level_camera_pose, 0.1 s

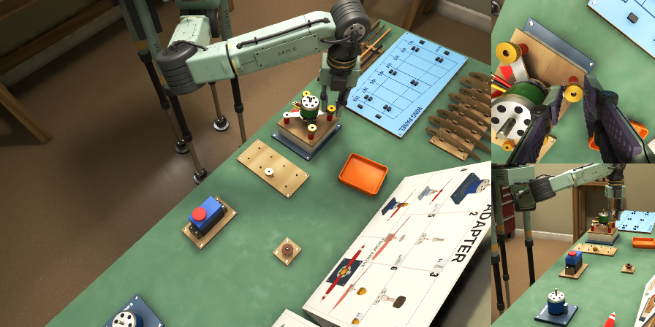R 171 682 589, 0 100 0, 99 0 -17, 25. Camera 1648, -7 85 53, 100 8 0
R543670397500600500599500483025

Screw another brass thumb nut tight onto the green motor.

R543671397500600500595500532025
